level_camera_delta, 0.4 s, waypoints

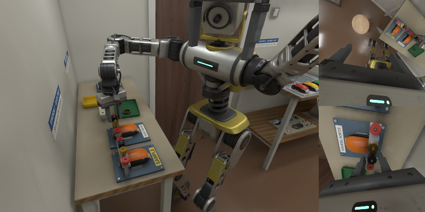R -186 455 671, 0 100 0, -77 1 -64, 37. L 111 80 364, 0 100 0, -63 0 78, 110. Base. Camera 555, 1 51 86, 100 -1 0

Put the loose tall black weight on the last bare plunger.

R516442523500500500500 L500500500 B500500500
